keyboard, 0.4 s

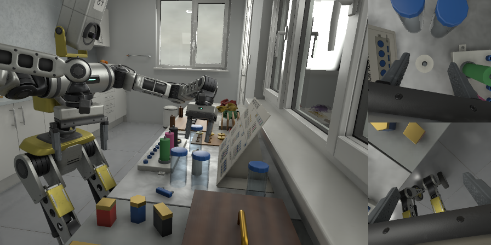R -263 239 627, 0 100 0, -72 0 -69, 110. L 56 275 887, -18 91 -38, -91 0 41, 68. Base. Camera 420, 1 24 97, 100 -3 0

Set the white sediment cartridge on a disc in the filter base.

L> d3 f5 s1
